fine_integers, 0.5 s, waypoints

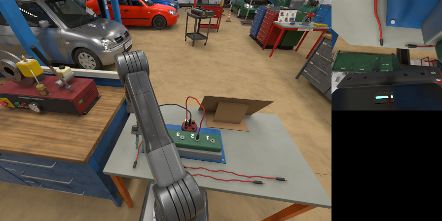R 365 230 92, -69 0 -72, 12 -99 -11, 25. Base. Camera -85 14 802, 74 11 -67, 14 -99 0
36466,23002,9195,-28518,-2396,11481,2456,0,0,0

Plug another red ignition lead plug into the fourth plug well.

36075,25675,6075,-28516,-259,13257,2456,2,9,6
